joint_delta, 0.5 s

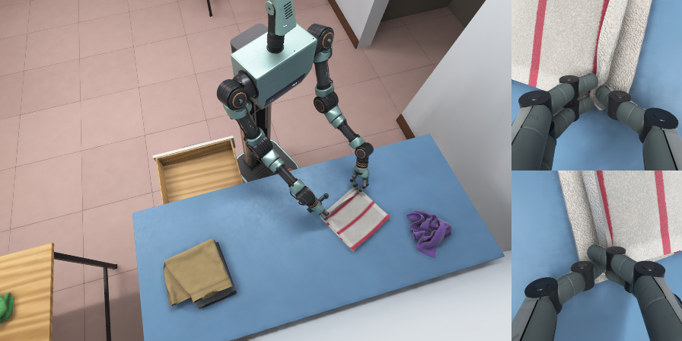R joints 17 -7 64 15 -53 -1, 607 -106 829, 46 32 -83, 89 -17 43, 0, tips 0 1 143, 12 -1 146, -12 16 145. L joints 20 -3 59 19 -53 -3, 623 133 829, 45 -32 -83, -89 -16 -42, 0, tips 0 7 145, 12 -7 147, -12 -7 147. Torso joints 851. Base. Camera 717 -598 2301, -33 23 -91, 63 78 -4

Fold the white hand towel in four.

R510503487505494497500t500509495i500490495m500495498 L509501489502493497501t500488494i500513494m500513494
